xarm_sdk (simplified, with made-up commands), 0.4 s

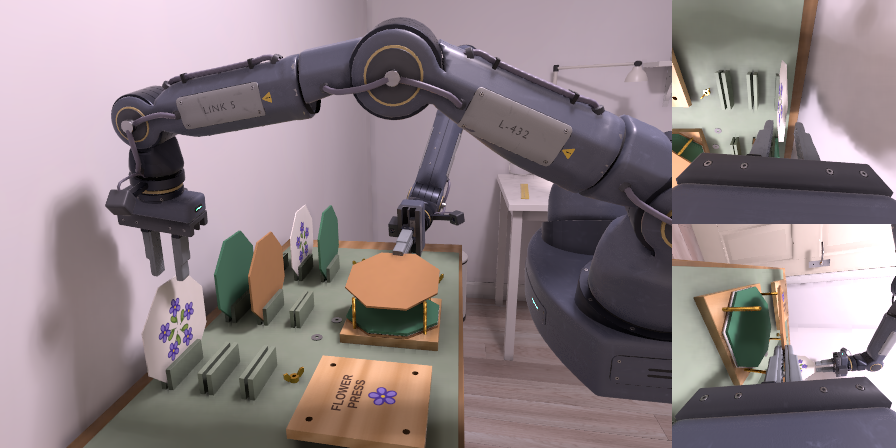R 405 -83 937, 15 96 -24, 0 24 97, 3. L 704 212 1007, 13 -16 -98, 99 0 14, 30. Base. Camera 299 776 1252, 25 -93 -28, -97 -24 -5
right.set_servo_cartesian([404.9, -83.5, 937.3, 103.8, 2.1, 171.6])
right.set_gripper_position(22)
left.set_servo_cartesian([704.3, 211.9, 1007.4, 172.1, 8.9, 88.9])
left.set_gripper_position(231)
base.move(0.0, 0.0, 0.0)

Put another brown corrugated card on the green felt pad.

right.set_servo_cartesian([404.7, -82.5, 902.1, 104.3, 2.1, 172.1])
right.set_gripper_position(0)
left.set_servo_cartesian([706.7, 209.7, 990.9, 172.1, 8.9, 88.9])
